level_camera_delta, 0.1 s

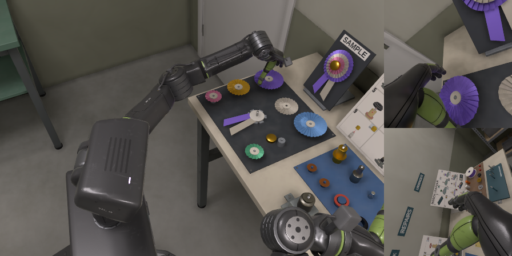R 356 545 253, 83 5 55, 51 31 -80, 96, tips 15 -12 123, 21 106 124, 4 106 125, -13 107 122, -28 104 102. L 282 911 1023, -3 100 5, -67 1 -75, 96, tips 15 18 120, 21 -112 120, 4 -113 122, -13 -113 118, -28 -111 98. Base. Camera 965, -1 77 64, 100 1 0

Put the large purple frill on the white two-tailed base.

R500500501 L500515503500500500500t500501499i500501501m500500500r500500500l500500500 B500500500
